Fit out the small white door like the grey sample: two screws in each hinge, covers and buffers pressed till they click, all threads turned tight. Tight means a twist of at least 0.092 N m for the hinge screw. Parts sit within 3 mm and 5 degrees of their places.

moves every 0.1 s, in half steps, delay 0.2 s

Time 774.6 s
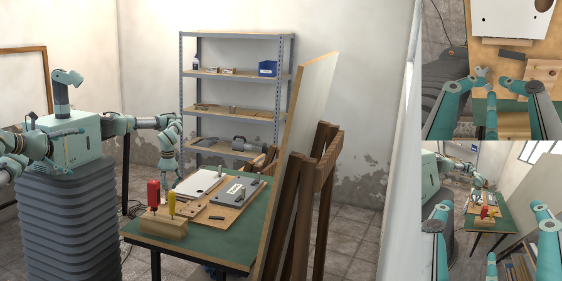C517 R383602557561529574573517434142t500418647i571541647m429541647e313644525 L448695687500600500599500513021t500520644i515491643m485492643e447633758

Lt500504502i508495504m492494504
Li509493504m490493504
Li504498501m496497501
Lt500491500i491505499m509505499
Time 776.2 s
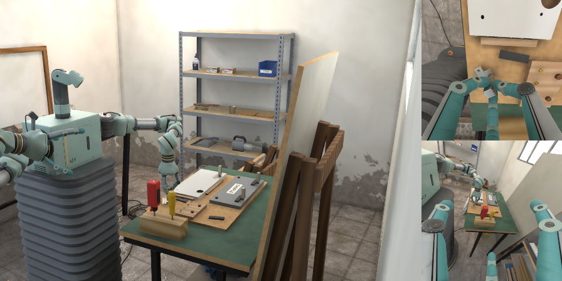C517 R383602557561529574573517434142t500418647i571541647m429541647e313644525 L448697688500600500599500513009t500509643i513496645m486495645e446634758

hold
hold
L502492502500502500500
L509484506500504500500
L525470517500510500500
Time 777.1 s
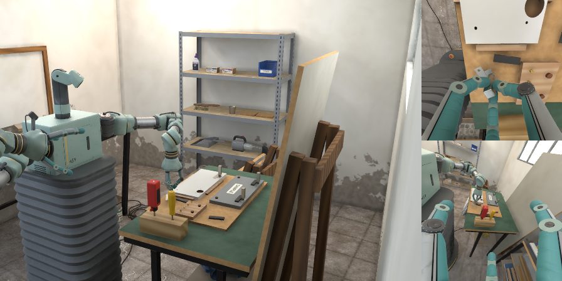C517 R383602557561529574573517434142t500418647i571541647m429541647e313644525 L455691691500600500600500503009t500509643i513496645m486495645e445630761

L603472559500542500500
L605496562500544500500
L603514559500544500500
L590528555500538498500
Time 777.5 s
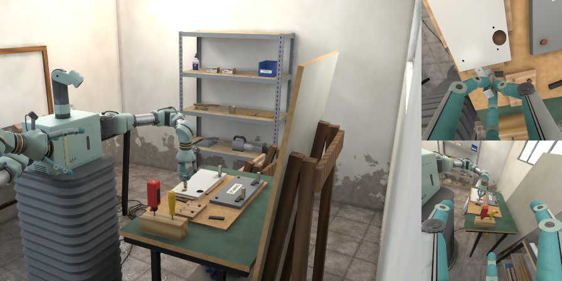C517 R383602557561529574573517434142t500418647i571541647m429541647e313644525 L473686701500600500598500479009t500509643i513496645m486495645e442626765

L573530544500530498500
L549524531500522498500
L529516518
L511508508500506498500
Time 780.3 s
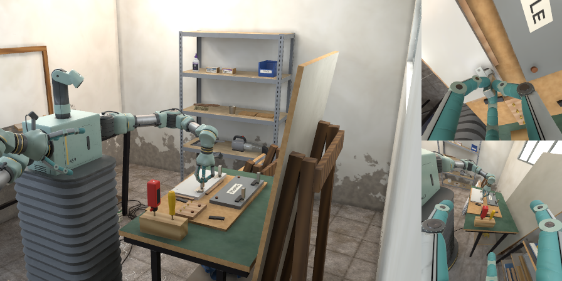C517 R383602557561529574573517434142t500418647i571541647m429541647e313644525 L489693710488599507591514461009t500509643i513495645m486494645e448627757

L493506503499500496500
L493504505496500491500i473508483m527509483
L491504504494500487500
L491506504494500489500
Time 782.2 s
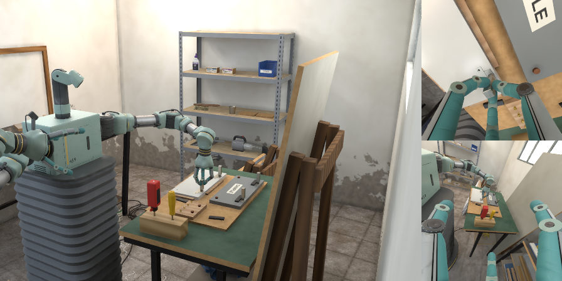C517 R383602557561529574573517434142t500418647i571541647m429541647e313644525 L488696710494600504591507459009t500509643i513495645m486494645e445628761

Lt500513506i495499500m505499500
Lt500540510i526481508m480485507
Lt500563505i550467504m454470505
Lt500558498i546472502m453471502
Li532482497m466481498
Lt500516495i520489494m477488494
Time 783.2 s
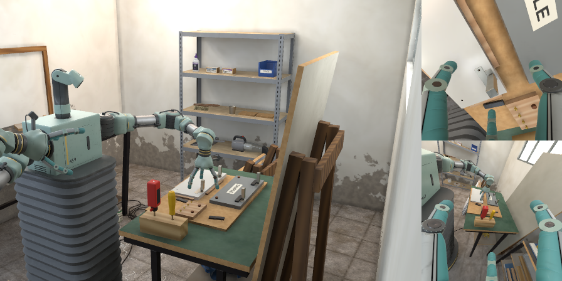C517 R383602557561529574573517434142t500418647i571541647m429541647e313644525 L488697710494600504591507459142t500581647i569460648m431460647e445629761

L500496500t500495500i497502500m503502500
L498490500t500488500i490506500m510506500
L496484497500500498500m510506500
L494480491497500491500t500491499i491505499m509505499
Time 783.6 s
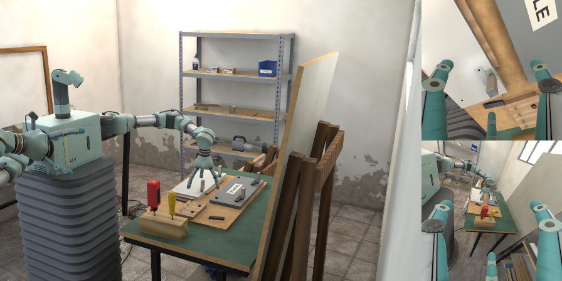C517 R383602557561529574573517434142t500418647i571541647m429541647e313644525 L488697710494600504591507459142t500579647i569460647m431461647e445628761

L489480482497500485500t500494499i492505499m509505499
L481484468494498477500t500495500i491505500m510505500
L473490457491498470500t500495500i490506500m511506500
L467498447488496463500t500494500i490506500m511506500
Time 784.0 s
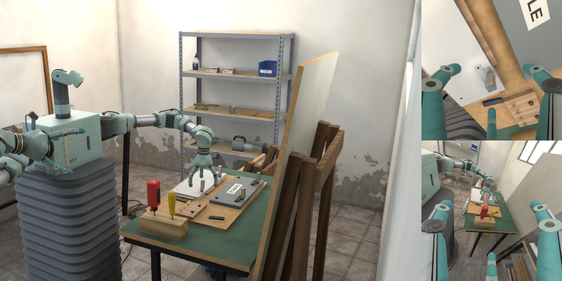C517 R383602557561529574573517434142t500418647i571541647m429541647e313644525 L487694708500600503591501459115t500566647i556468647m444468646e444628762

L466504441487496459500t500492500i490506500m510506500
L465508437485496457500t500492500i490506500m510506499
L465510437485496457500t500492500i490506497m510506495
L465512437487496459500t500492500i490506493m510506492
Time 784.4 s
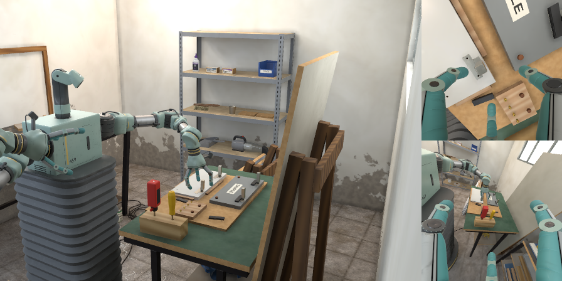C517 R383602557561529574573517434142t500418647i571541647m429541647e313644525 L483694699522598497590479462091t500559647i545474647m456475647e442630765

L465512437486498465500t500491500i490506489m512507487e515524472
L467510437490498476500t500491499i489506488m511506490e526518460
L469508437492496488500t500488494i490506492m510506494e532512449
L469510435497496506500t500488490i490505496m509505498
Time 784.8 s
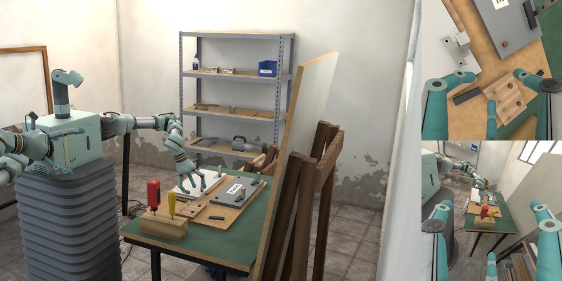C517 R383602557561529574573517434142t500418647i571541647m429541647e312644525 L478696687544589490583455466063t500549647i532482638m471483636e444634761

L471508436502496521500t500487488i491505499m510506500
L473508436506496532500t500489491m505503500
L475508437507496540500t500491495i496503500m504503500
L473508436509496542500t500493498i496502500
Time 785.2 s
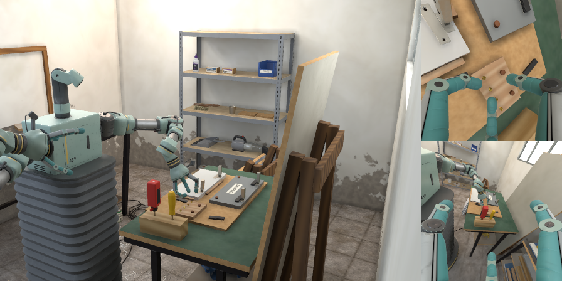C517 R383602557561529574573517434142t500418647i571541647m429541647e312644525 L472698676541591490585458469036t500533636i521488633m481489633e451636750

L473508438508496544500t500495500
L474510442509496540500t500495500m501500500
L479514449508496536500t500493500
L483520460505498527500t500496498i496503497m505502497
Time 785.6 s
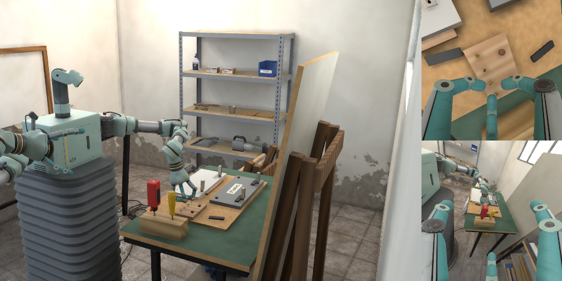C517 R383602556561529574573517434142t500418647i571541647m429541647e312644525 L467700664517598496594482470025t500524633i516490633m484491633e456637735

L489522474503498519500t500497500i500501500m501500500
L492520488502498511500t500498499i496503498m504503498
L496516497t500493497i491505495m508505495
Lt500499501i501499501m498499501
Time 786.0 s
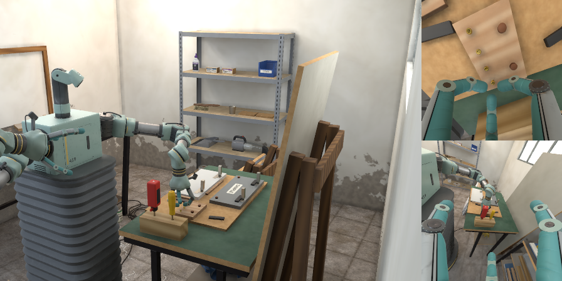C517 R383602556561529574573517434142t500418647i571541647m429541647e312644525 L464704658501600500596499471018t500519632i514492631m486492632e457639728

hold
Lt500503502
hold
hold
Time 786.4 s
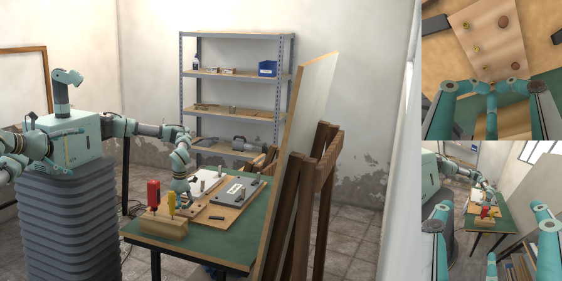C517 R383602556561529574573517434142t500418647i571541647m429541647e312644525 L464706657500600500596500471016t500517632i513492632m486492632e457640727

hold
hold
L499498504
hold
hold
L499498504
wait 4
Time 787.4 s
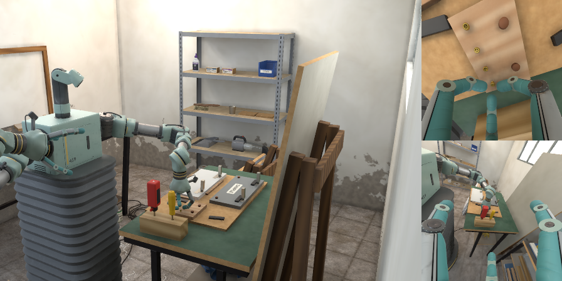C517 R383602556561529574573517434142t500418647i571541647m429541647e312644525 L464706658500600500596500471019t500518632i515491632m484491633e457640727

hold
L500502502
L502508502
L502514500
L502518500
L500518502
L500516502
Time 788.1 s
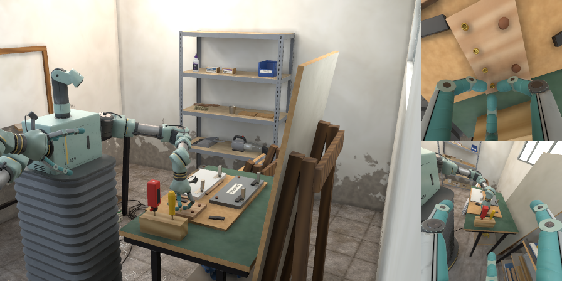C517 R383602556561529574573517434142t500418647i571541647m429541647e312644525 L465708657500600500596500471019t500518632i515491632m484491633e457641727

hold
L498504502
hold
Lt500495500i496502500m504502500
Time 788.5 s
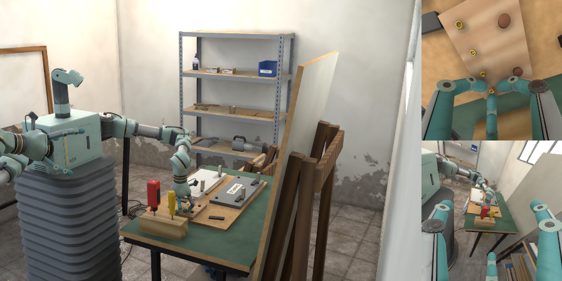C517 R383602556561529574573517434142t500418647i571541647m429541647e312644525 L465710657500600500596500471019t500518632i515492632m485491632e457643727

hold
Lt500495500i496502500m504502500
L499500504t500496500i496502500m504502500
Lt500496500i496502500m504502500
Lt500496500i496502500m504502500
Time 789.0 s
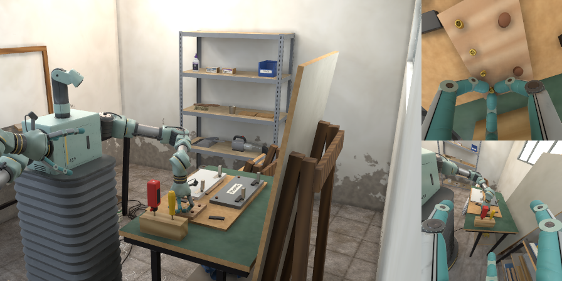C517 R383602556561529574573517434142t500418647i571541647m429541647e312644525 L465710657500600500596500471010t500513632i511493632m488493632e457643727

Lt500501500i499500500m500501500
Lt500500499i499501499m501501499
hold
hold
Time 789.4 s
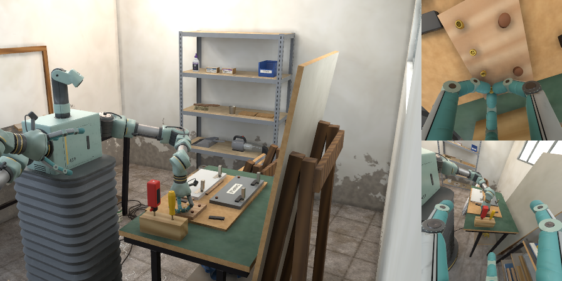C517 R383602556561529574573517434142t500418647i571541647m429541647e312644525 L465710657500600500596500471006t500511633i509494633m490494633e457643727

L500494502
L500488502
L500484502
L497482504
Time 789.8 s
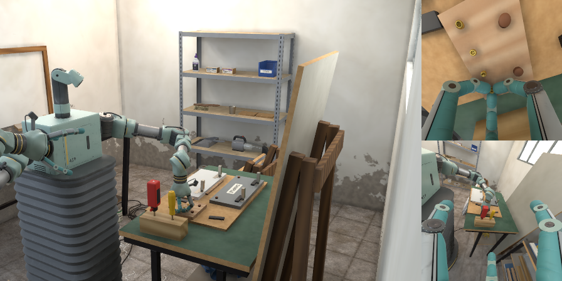C517 R383602556561529574573517434142t500418647i571541647m429541647e312644525 L465710657500600500596500471006t500511632i510495632m490494632e457642727

L497480504
L498474502
L500462502
L500450502
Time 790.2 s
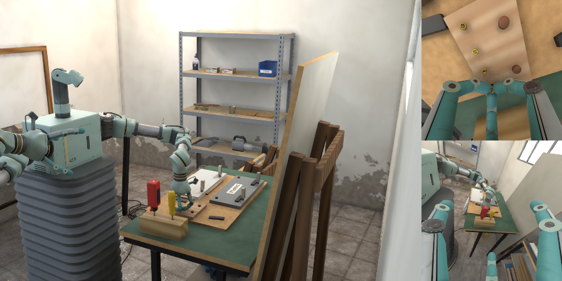C517 R383602556561529574573517434142t500418647i571541647m429541647e312644525 L465707658500600500596500471006t500511632i510495632m490494632e457641727

L500436502
L500426502
L499420506
L500422512
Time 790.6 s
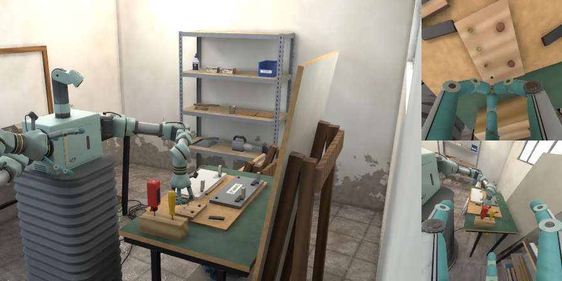C517 R383602556561529574573517434142t500418647i571541647m429541647e312644525 L465697657500600500596500471006t500511632i510495632m490494632e458635728

L505432529
L509446552
L518462582
L522474606
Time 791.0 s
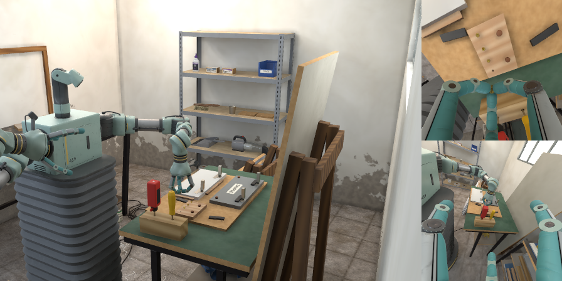C517 R383602556561529574573517434142t500418647i571541647m429541647e312644525 L466685661500600500596500471006t500511632i510495632m490494632e458627732

L525484622
L525488629
L527490631
L527490631
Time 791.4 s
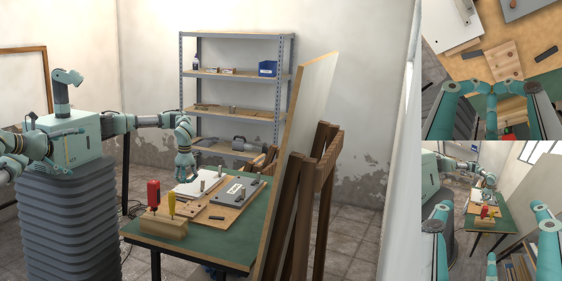C517 R383602557561529574573517434142t500418647i571541647m429541647e312644525 L470682681500600500596500471006t500511632i510495632m490494632e452625749

L527490631
L527490631
L529490631
L529494631
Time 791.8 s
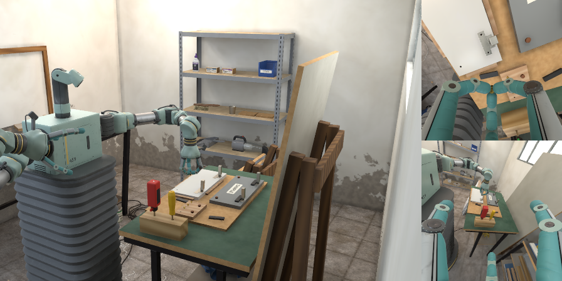C517 R383602557561529574573517434142t500418647i571541647m429541647e312644525 L475680703500600500596500471006t500511632i510495632m490494632e442623766

L531502630
L532510628
L536518624
L539526623
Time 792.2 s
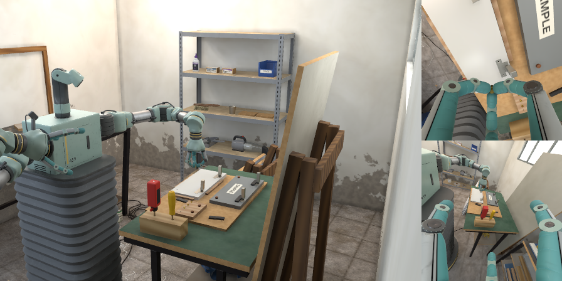C517 R383602557561529574573517434142t500418647i571541647m429541647e312644525 L481680726500600500596500471006t500511632i510495632m490494632e431623777

L541532621
L541534621
L541536621
L541536619
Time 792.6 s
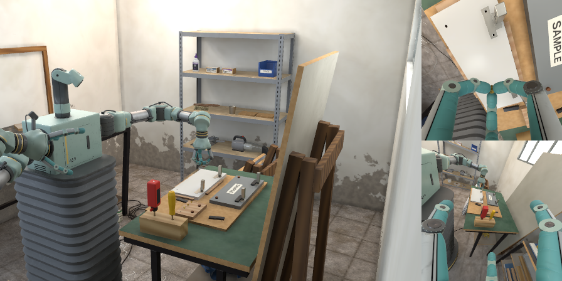C517 R383602557561529574573517434142t500418647i571541647m429541647e312644525 L487685745500600500596500471006t500511632i510495632m490494632e427624781

L545538612
L547540598
L552546570
L556552541e554516449
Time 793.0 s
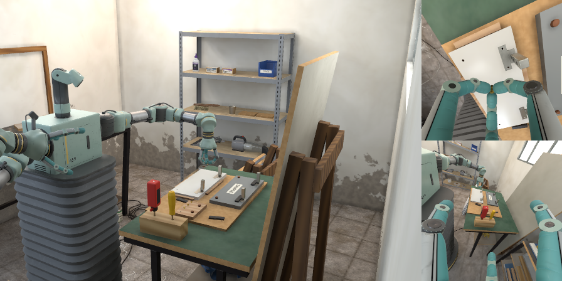C517 R383602557561529574573517434142t500418647i571541647m429541647e312644525 L496693767499600500596500471006t500511632i510495632m490494632e427626781

L554554506
L550550485
L537540476
L524526480
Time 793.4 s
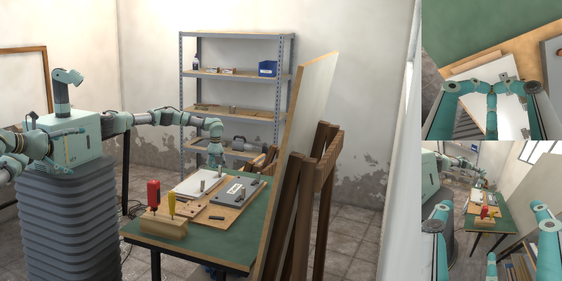C517 R383602557561529574573517434142t500418647i571541647m429541647e312644525 L506703771499600500596501471006t500511632i510495632m490494632e437629771

L510512490
hold
hold
hold
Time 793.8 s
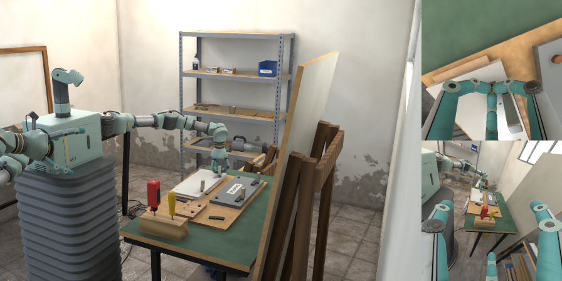C517 R383602557561529574573517434142t500418647i571541647m429541647e312644525 L509707769500600500596500471006t500511632i510495632m490494632e440631767

hold
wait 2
L496496497
hold
hold
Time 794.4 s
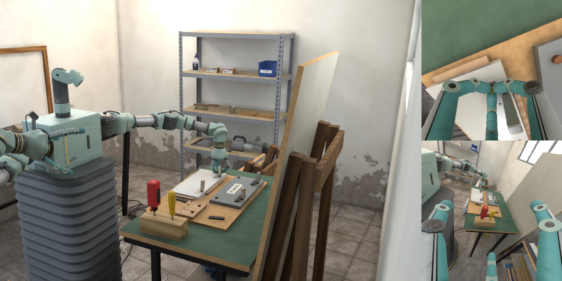C517 R383602557561529574573517434142t500418647i571541647m429541647e312644525 L509707769500600500596500471006t500511632i510495632m490494632e440631767

L496496499
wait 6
L496500499
L496502499
hold
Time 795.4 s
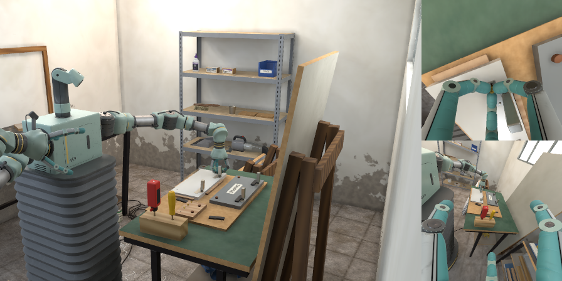C517 R383602557561529574573517434142t500418647i571541647m429541647e312644525 L509707768500600500596500471006t500511632i510495632m490494632e440631767

L498500500
L498500500
hold
hold
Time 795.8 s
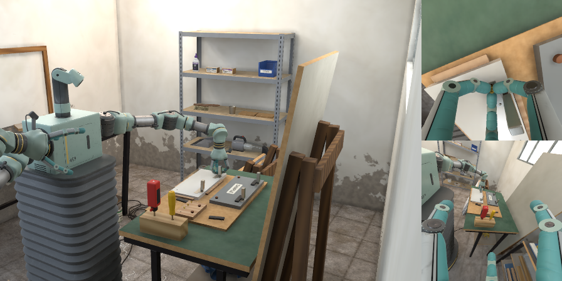C517 R383602557561529574573517434142t500418647i571541647m429541647e312644525 L509707768500600500596500471006t500511632i510495632m490494632e440632767

hold
L496498499
L496500501
hold
L498500500
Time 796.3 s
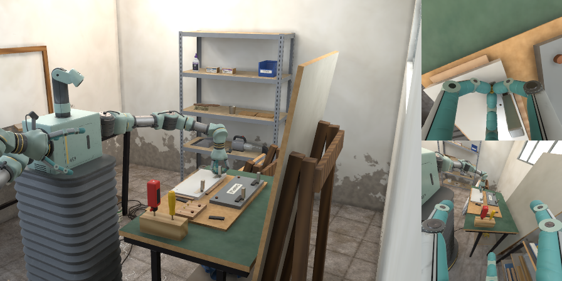C517 R383602557561529574573517434142t500418647i571541647m429541647e312644525 L509708768500600500596500471006t500511632i510495632m490494632e440632767

hold
hold
hold
L496496499
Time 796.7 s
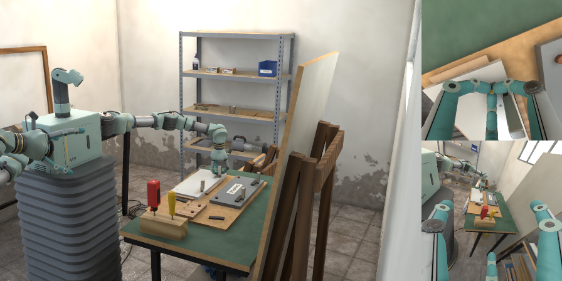C517 R383602557561529574573517434142t500418647i571541647m429541647e312644525 L509708768500600500596500471006t500511632i510495632m490494632e440632767

L496492499
L498490502
L498488502
hold
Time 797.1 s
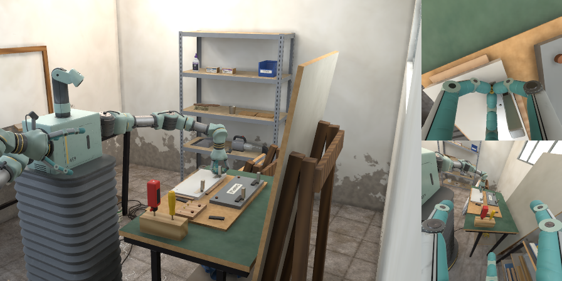C517 R383602557561529574573517434142t500418647i571541647m429541647e312644525 L509708768500600500596500471006t500511632i510495632m490494632e440632767

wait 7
L498498500
L498500500
L498502500
L498502500
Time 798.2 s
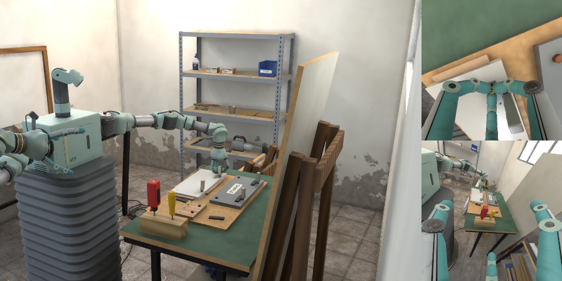C517 R383602557561529574573517434142t500418647i571541647m429541647e312644525 L509707769500600500596500471006t500511632i510495632m490494632e440631767

hold
hold
hold
L496498499
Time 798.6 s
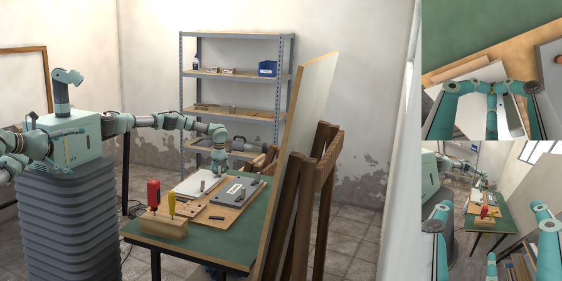C517 R383602557561529574573517434142t500418647i571541647m429541647e312644525 L509708769500600500596500471006t500511632i510495632m490494632e440632767

L496500499
L496502499
hold
hold
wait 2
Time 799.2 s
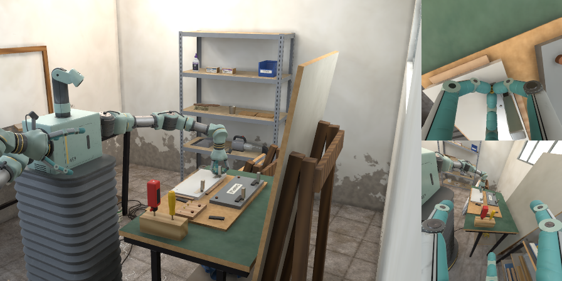C517 R383602557561529574573517434142t500418647i571541647m429541647e312644525 L509708769500600500596500471006t500511632i510495632m490494632e440632767

L498498500
hold
L498500500
L498500500
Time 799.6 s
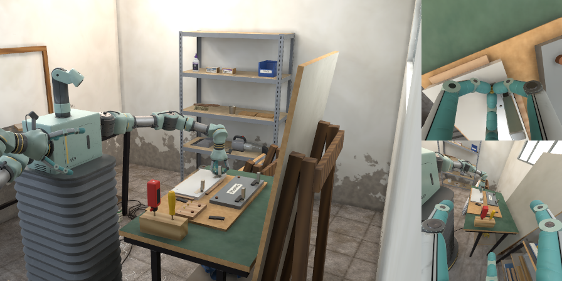C517 R383602557561529574573517434142t500418647i571541647m429541647e312644525 L509708769500600500596500471006t500511632i510495632m490494632e440632767

hold
Lt500500501
Lt500500501i500500499m501500500
Lt500501500i501500500m499500500
Lt500502499i502499500m498499500
Lt500504499i503498500m496498500
L496498499t500505500i504497500m496497500
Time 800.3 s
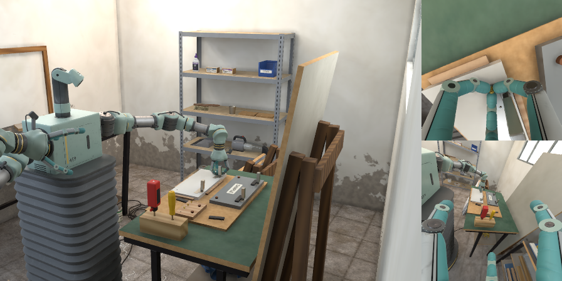C517 R383602557561529574573517434142t500418647i571541647m429541647e312644525 L509709769500600500596500471008t500512632i511494632m489494632e440632767

Lt500505500i505497500m496497500
hold
Lt500502500
hold
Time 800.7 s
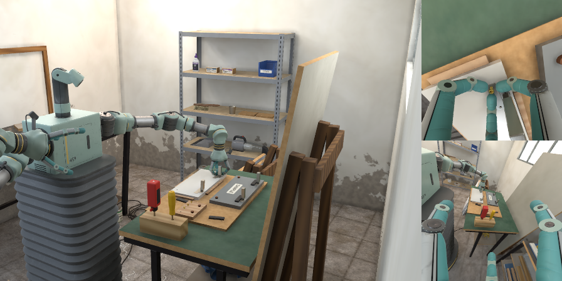C517 R383602557561529574573517434142t500418647i571541647m429541647e312644525 L509709768500600500596500471019t500518632i515491632m485491632e440632767

Lm499500500
hold
L498496500
hold
L498494500
L496488501
L493478505
L485458514
L478440522
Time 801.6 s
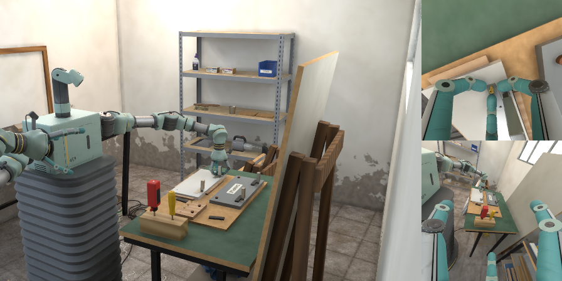C517 R383602557561529574573517434142t500418647i571541647m429541647e312644525 L509708769500600500596500471021t500519632i516491632m484491632e440632767

L466426520499500494500
L458422507500500488500
L454428473500500480500i499500500
L454438439501500472500
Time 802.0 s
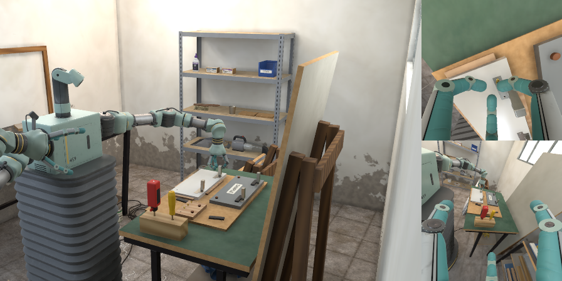C517 R383602557561529574573517434142t500418647i571541647m429541647e312644525 L505698772502600500596498471021t500519632i516491632m484491632e432626776

L457450403502500464500
L459458381504500458500
L459462367502502456500
L458468362500502455500
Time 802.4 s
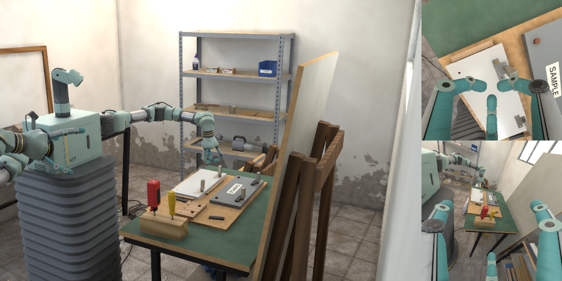C517 R383602557561529574573517434142t500418647i571541647m429541647e312644525 L498688761520598502594482471021t500519632i515491632m484491632e420624786

L458478362500500457500m501500500
L458490364501500464500
L455506368499500473500
L454520370499500484500
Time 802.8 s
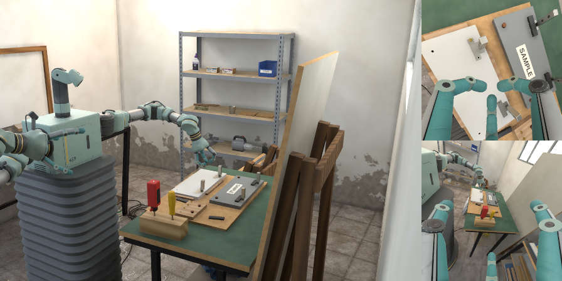C517 R383602557561529574573517434142t500418647i571541647m429541647e312644525 L493683741542591503587460470021t500519632i515491632m484491632e418624788

L454532372498500498500e585516432
L456538372498500512500e595512416
L458538372499500526500
L456540374498500536500
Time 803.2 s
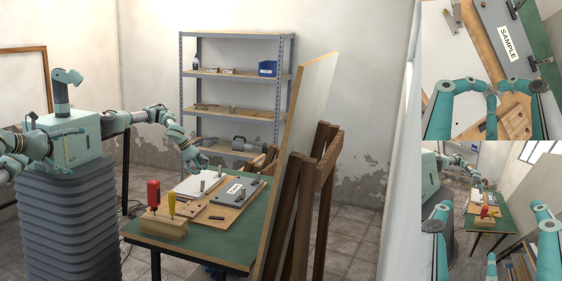C517 R383602557561529574573517434142t500418647i571541647m429541647e312644525 L485687715552585503582451470020t500519632i515491632m485491632e432627776

L456540372498500542500
L456540374496500546500
L458540374496500546500
L459540381496500544500
